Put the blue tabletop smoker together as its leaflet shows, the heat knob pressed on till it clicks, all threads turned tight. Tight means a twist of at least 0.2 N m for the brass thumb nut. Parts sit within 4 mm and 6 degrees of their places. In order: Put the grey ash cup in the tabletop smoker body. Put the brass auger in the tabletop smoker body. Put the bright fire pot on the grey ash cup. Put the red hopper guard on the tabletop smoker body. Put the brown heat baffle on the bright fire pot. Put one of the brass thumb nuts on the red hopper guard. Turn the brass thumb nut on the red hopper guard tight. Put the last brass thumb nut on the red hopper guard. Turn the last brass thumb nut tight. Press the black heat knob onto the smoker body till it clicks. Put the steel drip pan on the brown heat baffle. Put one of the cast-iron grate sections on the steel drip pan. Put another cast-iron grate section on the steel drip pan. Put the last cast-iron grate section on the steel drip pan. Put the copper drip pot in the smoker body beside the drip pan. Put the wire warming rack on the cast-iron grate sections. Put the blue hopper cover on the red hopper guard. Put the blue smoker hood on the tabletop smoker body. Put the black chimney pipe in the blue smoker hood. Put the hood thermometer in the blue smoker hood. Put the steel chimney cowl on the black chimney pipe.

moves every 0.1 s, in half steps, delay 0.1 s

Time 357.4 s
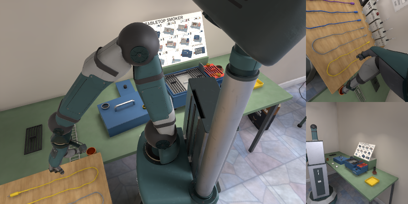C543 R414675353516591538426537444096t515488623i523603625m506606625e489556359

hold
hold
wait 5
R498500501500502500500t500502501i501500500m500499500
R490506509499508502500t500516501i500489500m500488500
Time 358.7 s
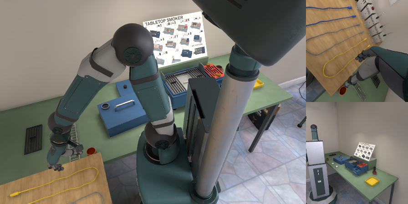C543 R410677356518593533419533452075t515502626i523592625m506594625e485556359

R454520539492534508500t500510500i500488500m500488500
R453522541490534511500t500511500i500488500m500488500
R453522541491534513500t500511500i500488500m500488500
R453522541491532513500t500510500i500495500m500490500
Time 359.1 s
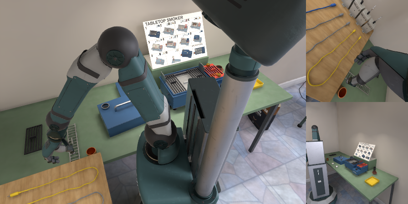C543 R400682363519596522407525472053t515511625i523578625m506580625e476559361

R451522544491532513500t500510500i500495500m500495500
R449522544491534513500t500502500
R449520544489534513500t501513497i499490498m500492497
R451520544489532513500t500503499i500498499m500498499
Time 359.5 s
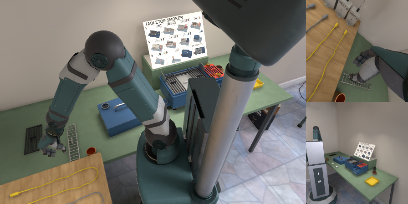C543 R389686371515598510401516495034t515521625i523570625m506571625e466563365

R450522546489532513500t501516497i500494499m500493498
R448522547489532515500t499498501i501504501m500503501
R448522547488532516500t500504499i500498500m500498500
R447522545488530516500t499493502i500504501m500504502
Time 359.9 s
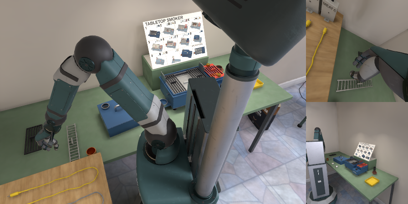C543 R378691380507600498402507518018t516532623i523565624m506565624e457568369

R447522545488530516500
R448524547488530516500
R447524549486530518500
R446524547486530518500
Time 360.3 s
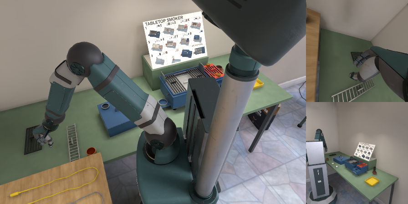C543 R366696389495599488408500540028t515525624i523569625m506568625e449575374

R446522547486528518500
R446522547484528519500
R445524549484528519500
R445524549485528521500
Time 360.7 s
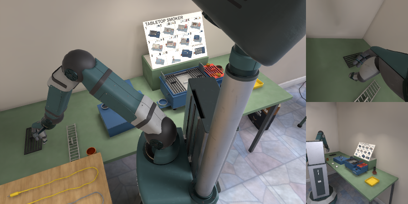C543 R353701398479596480420495559029t515525625i523569625m506569626e441583379

R442524548483526521500
R443524550483526521500
R443524550483526521500
R443524550483524521500
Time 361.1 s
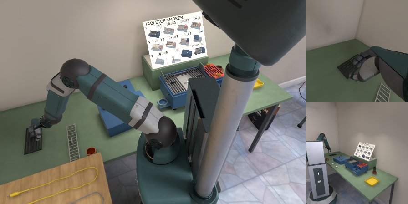C543 R340706408461588474434493575029t515525625i523569625m506569626e434595384

R443526550483524521500
R441528550481524523500
R442530548481522523500
R449540544483520521500
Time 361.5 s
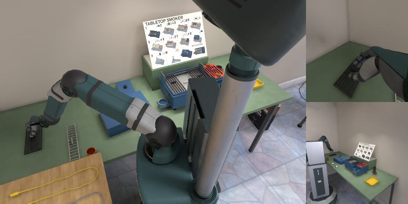C543 R326711418443577471450496586029t515525625i523569625m506569626e428609389

R460550537486516516500
R475552525492510510500
R490544511497504505500
R499526504
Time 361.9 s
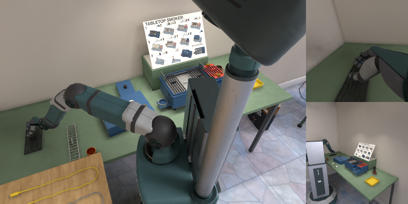C543 R316721425432567470460500592029t515525625i523569625m506569626e424626392

R501508502501500502500
R501502502
hold
R500502500
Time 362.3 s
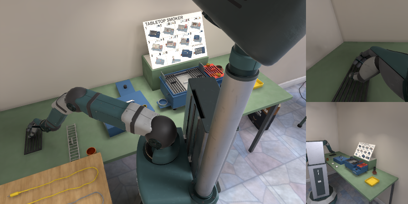C543 R316724426431566470461500592029t515525625i523569625m506569626e423630392

R502512501
R503524503
R503530503
R502532501
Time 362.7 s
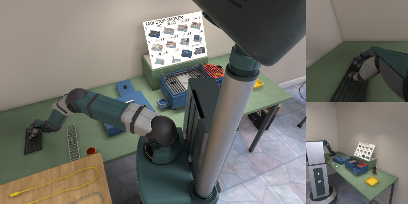C543 R316727426431566471461500592029t515525625i523569625m506569626e423632393

R500526500
R500520500
Rm500501500
hold
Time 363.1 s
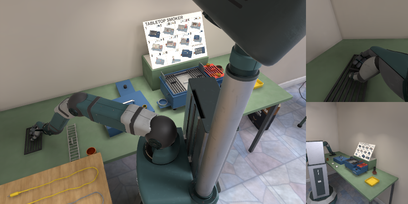C543 R316731426430565471461499592029t515525625i523569625m507568625e423637393

R502510499498500499500
Rm499502501
Rt500506500i500495500m499497501
hold
Rt500506500i500495500m499496501
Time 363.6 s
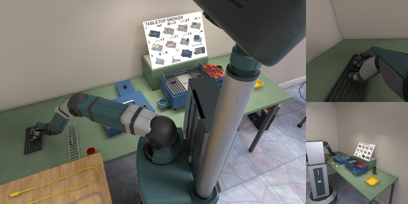C543 R316732426430565471461499592027t515526625i523568625m507568625e423637393

Rt500505500i500495500m499495500
R501510496t500505500i500495500m499495500
Rt500505500i500495500m499494500
Rt500505500i500495500
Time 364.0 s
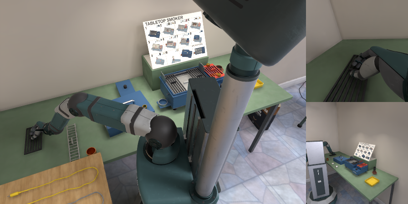C543 R316731427430565471461499592016t515533625i523561626m507566626e423637393

Rt500500499i500495500m500494500
Ri500494500m500493499
Rt500500499i500494500
Ri500495500m499493499
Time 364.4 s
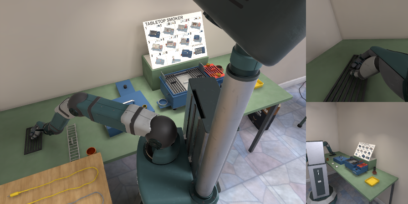C543 R316731427430565471461499592010t515534624i524556626m507562626e423637393

R501510496t500499500
Rm499494499
Rm499494499
hold
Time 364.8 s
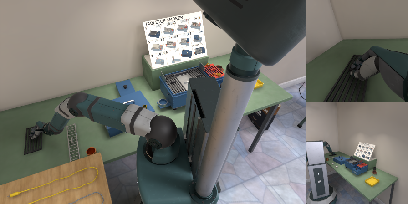C543 R316731427430565471461499592007t515533624i524552626m507558626e423637393

Rt500501500m499494500
Rt501507498i499494498m499497498
Rt502521493i497488495m499491495
Rt504532486i495482492m498486491
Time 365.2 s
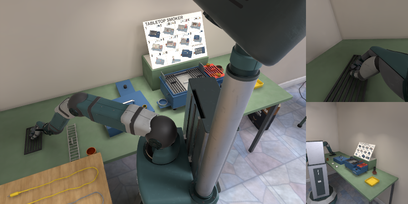C543 R316731427430565471461499592004t515533624i524551626m507554626e423637393

Rt504533484i494481491m498486492
R503506497t504533484i494481491m499486492
R505488495i495485492m499484491
R513464488t505533483m497483491
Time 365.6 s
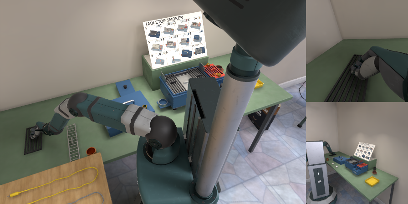C543 R316731426430565471461500592000t514538623i523546624m508553624e423635393

R531446469500498500500
R551446452500496500500t506533483i495488494m497482490
R564468438500494500500t507529485i495489494m499478487
R569488432500494500500
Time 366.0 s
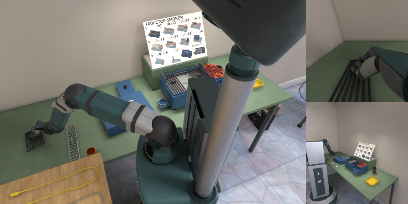C543 R323723420431565470460500592000t513542622i522541622m505555626e424622391

R571508430500494500500t506527486i495490494m498477486
R563520434500494500500
R547536451
R529546468499496498500
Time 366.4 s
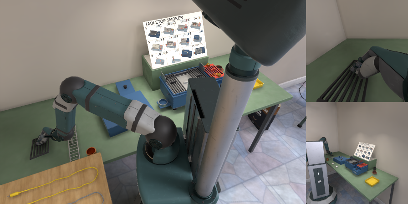C543 R338724407432565467456499590000t513542622i522541622m506555626e425613387

R514542482
R504528491
R503516495
hold
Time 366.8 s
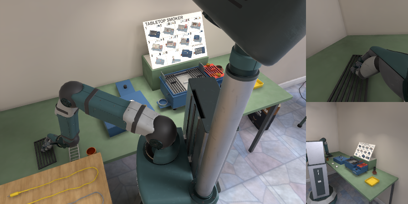C543 R342731403432565466455499589000t512541623i522540622m506556626e424618386

hold
R498500501500500500500
hold
Rt509529485m498476485
